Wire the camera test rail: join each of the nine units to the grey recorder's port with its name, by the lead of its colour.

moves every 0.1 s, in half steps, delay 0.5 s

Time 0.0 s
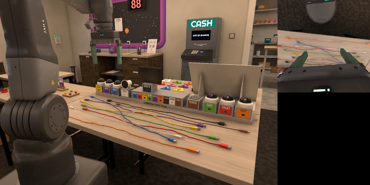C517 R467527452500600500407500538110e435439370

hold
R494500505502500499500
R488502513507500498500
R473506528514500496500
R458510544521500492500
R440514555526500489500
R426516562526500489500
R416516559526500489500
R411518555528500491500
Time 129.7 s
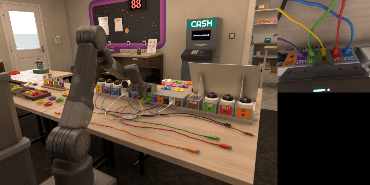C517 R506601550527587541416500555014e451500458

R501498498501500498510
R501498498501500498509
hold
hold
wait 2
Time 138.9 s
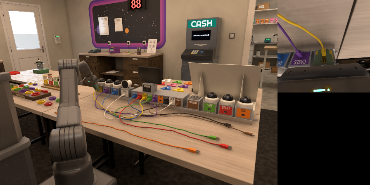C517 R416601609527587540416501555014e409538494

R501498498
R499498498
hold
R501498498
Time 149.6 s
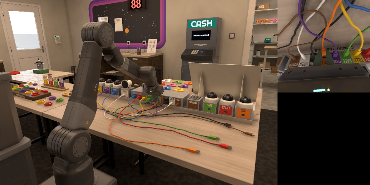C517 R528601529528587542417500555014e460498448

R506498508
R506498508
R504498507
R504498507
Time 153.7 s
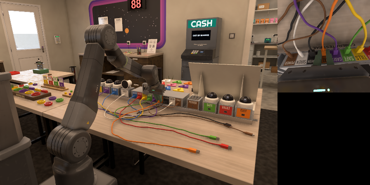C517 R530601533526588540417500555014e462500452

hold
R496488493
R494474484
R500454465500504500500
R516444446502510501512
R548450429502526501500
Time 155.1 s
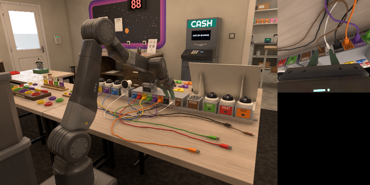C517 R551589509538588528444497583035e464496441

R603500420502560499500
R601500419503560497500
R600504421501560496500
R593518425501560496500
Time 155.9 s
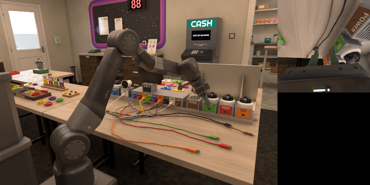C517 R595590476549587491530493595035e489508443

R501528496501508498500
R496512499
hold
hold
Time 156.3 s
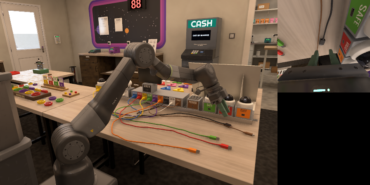C517 R609600465543587475562491578035e502521446

hold
hold
hold
R498496501
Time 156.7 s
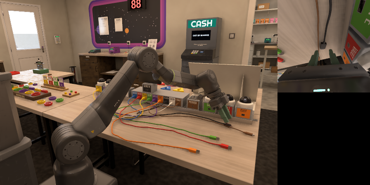C517 R609605464543586474565491576035e504523447

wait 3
R499508502
R501516502499502502500
R501520502
R500518500
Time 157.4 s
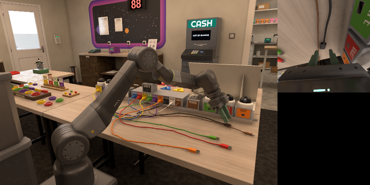C517 R609604464543586474565491576035e504523447

R498512499
R498508499
hold
R498500499
R498498499500500500465
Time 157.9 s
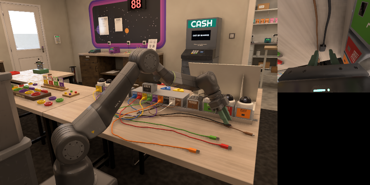C517 R610608465542587473565492575035e505525448

hold
hold
hold
hold
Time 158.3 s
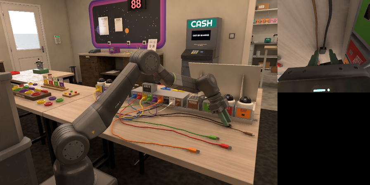C517 R610610465542587473565492575035e506526449

hold
hold
hold
R496484499
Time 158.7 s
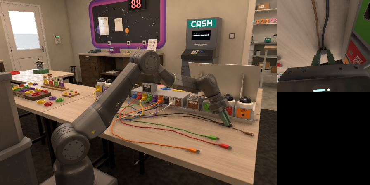C517 R610610465542587473565492575020e506526449

R494468500
R483444509500494500500
R467428521500488500500
R439428538500476500500
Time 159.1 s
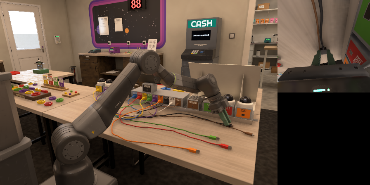C517 R610610465542587473565492575020e506526449

R414444552500464500500
R398460562500454500500
R393474565499452502500
R393480566499452502500
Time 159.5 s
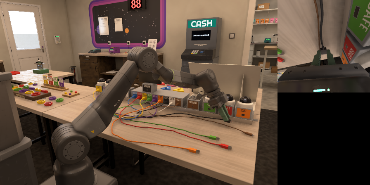C517 R607600467543587475562492578020e501520448

R392482568500452500500
R390480568500452500500
R390480568500452500500
R390482568500452500500
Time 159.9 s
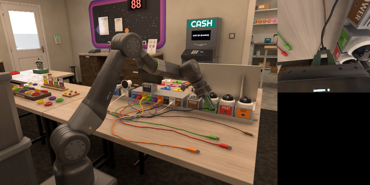C517 R587591480549587489535492593020e484506445

R388482567500450500500
R389480565499450502500
R389480565499452502500
R389482565500452500500
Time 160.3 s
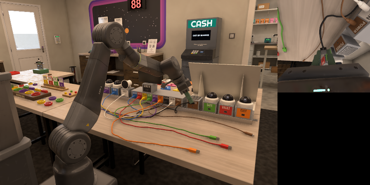C517 R564587495550586506500493600020e468497441

R389482565500452500500
R389480565499452502500
R390482568499452502500
R398490576502452501500
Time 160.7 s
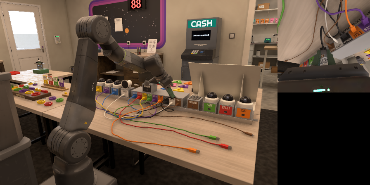C517 R540583509545586523465493593020e456492437

R416500581502456501500
R452516578500468500500
R488524567500480500500
R507524546
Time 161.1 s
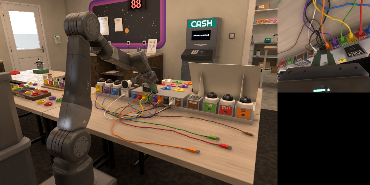C517 R517580524534587537434494575020e448490434

R512514524
R506504508502500501500
R502500501
hold
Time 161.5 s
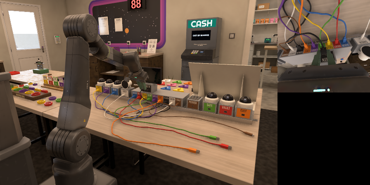C517 R506582540525586544418495557020e448493443

hold
hold
hold
hold
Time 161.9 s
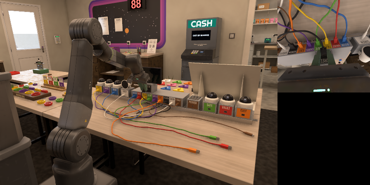C517 R507584544524586545417494556020e449494446

R501498496
hold
hold
hold
hold
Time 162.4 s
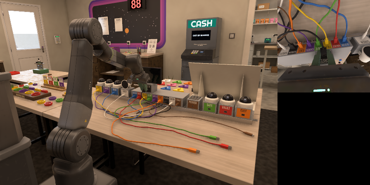C517 R507585544524586545417494556020e449494446

hold
hold
hold
hold
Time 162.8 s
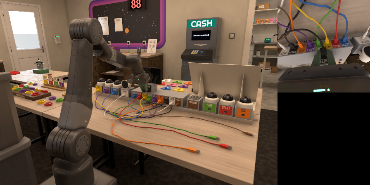C517 R507585543524586545417494556020e449494446

hold
R501498502497498503500
R503498505496498505500
R504498507
R505498506
R506498508
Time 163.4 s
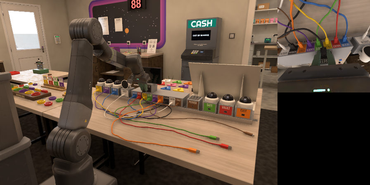C517 R507585543524586545417494556020e449494446

R508498509
R507498510
R511498514
R512498516
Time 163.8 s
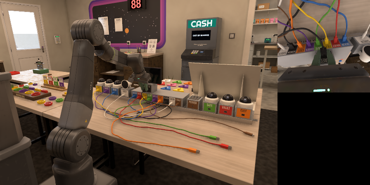C517 R508585545521588543417493555020e451495448

R513498519
hold
hold
R504498507
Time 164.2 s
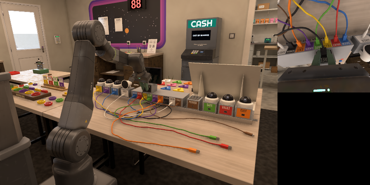C517 R509585546520588542417493555020e451496450

R502498501
R501498498
R499498496
hold
hold
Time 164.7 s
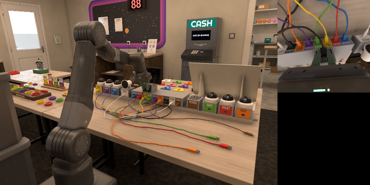C517 R510585547520589542417493555020e452497451

R499498496500500500510
hold
hold
hold
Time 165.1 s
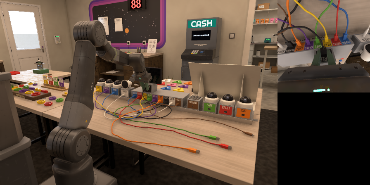C517 R510585547521588543417493555020e451496450

hold
hold
R496486493
R492472483
R497454460500504500500
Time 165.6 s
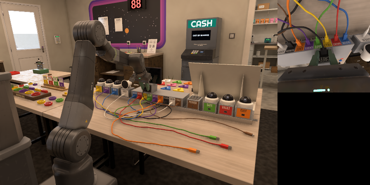C517 R510585546521588544417493555030e451496449

R509444434500510500493
R534452406499520498500
R559472392499532498500
R577492387499540498500
R583500387499544498500
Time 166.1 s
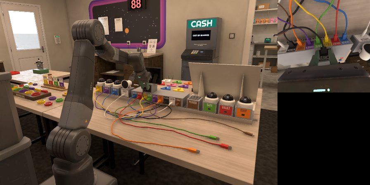C517 R509581544521588543417493555030e450494445

R586504386499544498500
R586504386499544498500
R584504385498544499500
R582504384496544499500
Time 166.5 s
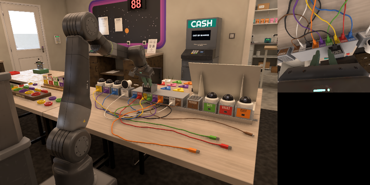C517 R518573524529587539428494569023e448489432

R584504385497546497500
R584506385497546497500
R582506384496544499500
R582504384496544499500
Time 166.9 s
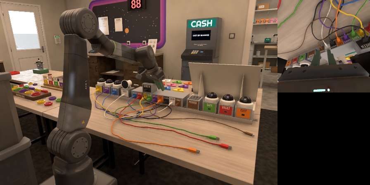C517 R536574500541587527453495588023e450488425

R582504384499546498500
R582508384499546498500
R579522388496544499500
R570542396496544499500
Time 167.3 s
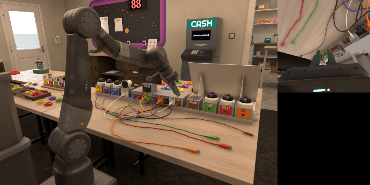C517 R553575476548587511484497599023e455488423

R552574422496544499500
R531600451496544499500
R513602477496536499500
R501586490498526499500
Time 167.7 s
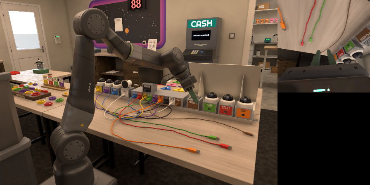C517 R570576451549587494516498599023e465491423

R497558497500516500500
R496534499
R496514499
hold
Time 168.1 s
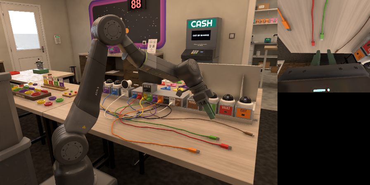C517 R580593437544587477546500589023e479498428

hold
hold
hold
hold
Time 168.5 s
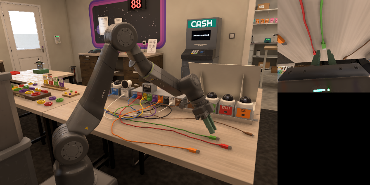C517 R580605436541587472555501584023e484501430

hold
R498498501
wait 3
R498508499
R498518499500498500500
R498524499
R498522499502498501500
R498516499
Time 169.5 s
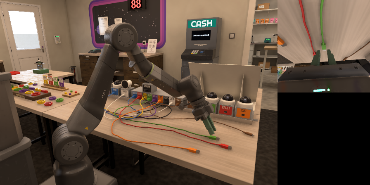C517 R580605436541587472555501584023e484501430

R498510499
hold
hold
R498498499501500498477
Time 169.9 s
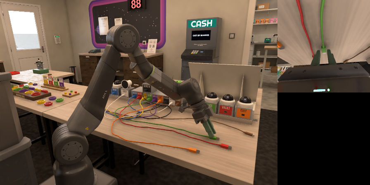C517 R580609436541587473554501584023e486502431

hold
hold
hold
hold
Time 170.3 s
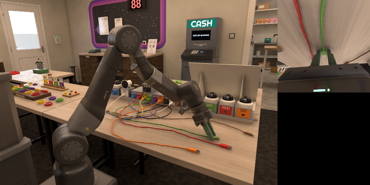C517 R580611436541587474554500584023e487503431

hold
hold
hold
R498492499
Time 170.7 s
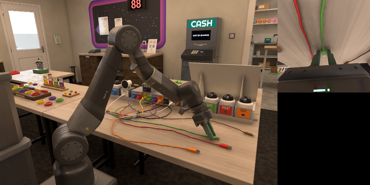C517 R580611436542587474554500584014e487503431

R498484501
R498472501
R498460506500496500500
R500452515500486500500
R503450524498474499500
R506454537498458499500
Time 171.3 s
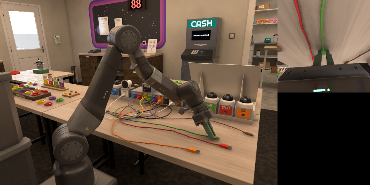C517 R580610436542587474554500584014e486502431

R507462548500448500500
R506472556500444500500
R507480560500442500500
R507488562500442500500
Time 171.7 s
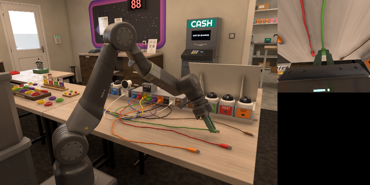C517 R581601439544587478545500589014e482499429

R507492562502442499500
R507496562502442499500
R507498562500442500500
R507502562500442500500
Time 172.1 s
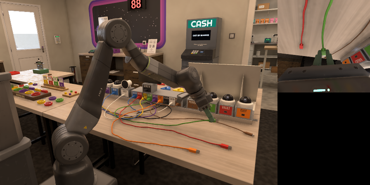C517 R583595451549587496506501600014e478497429

R507504560500442500500
R510508557500442500500
R510510557500442500500
R511514553501450498500
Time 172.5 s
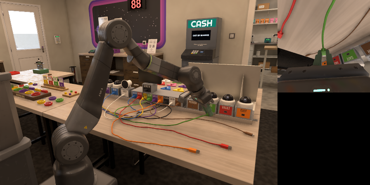C517 R585594464547587518464500593014e480498430

R513516548501460498500
R514516537500476500500
R512512529500490500500
R509508519
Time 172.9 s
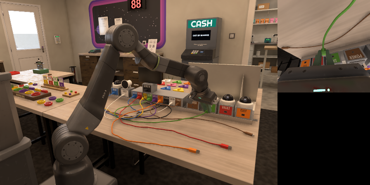C517 R587596477535587535429500570014e487503432

R505506512
hold
hold
hold
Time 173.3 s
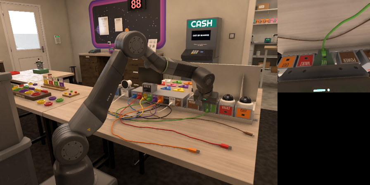C517 R591600486527587541417500555014e494509436

hold
R501498502
R502498507502498501500
R503498509
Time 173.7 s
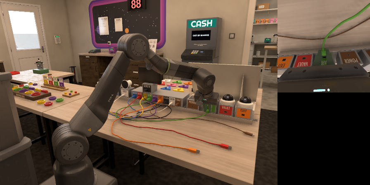C517 R591601487528587541417500555014e495510437

R504496507
R504496507
R503498509
R505498512
R507498512
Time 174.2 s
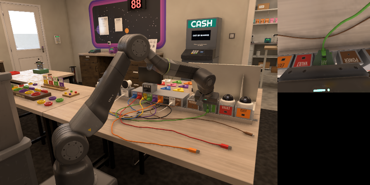C517 R592601489527586542416499555014e496511438

R507498512
R509498513501500498500
R509498513
R509498513
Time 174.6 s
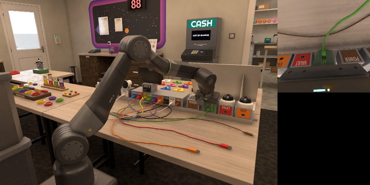C517 R593601490527587542416499555014e497512439

hold
hold
R504498507
R501498502
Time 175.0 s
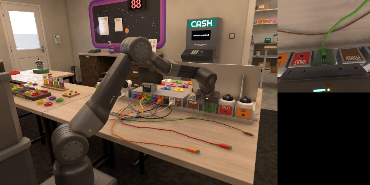C517 R594601492526587541416499554014e498513440

R498498499
R497498497
hold
hold
hold
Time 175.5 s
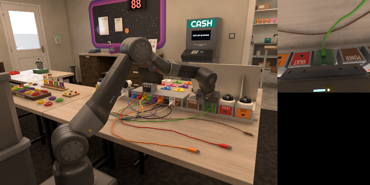C517 R594601492526587541416499554014e497513440

hold
R497498497
R495498494
hold
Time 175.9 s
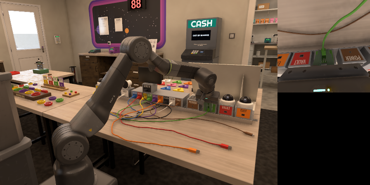C517 R594601492527586542416500555014e497513440

hold
R495498494498500501510
R495498494498500501509
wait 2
R498496499500500500500
hold
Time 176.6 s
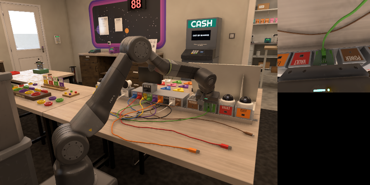C517 R594601492528586543416500555014e497512439

hold
hold
hold
hold
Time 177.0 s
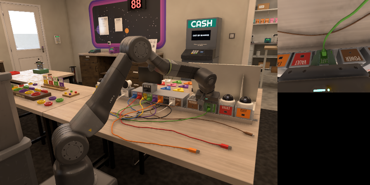C517 R594601491527587542416500555023e497512439

hold
hold
R498498501
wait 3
R497492497
R493486494
R492474485
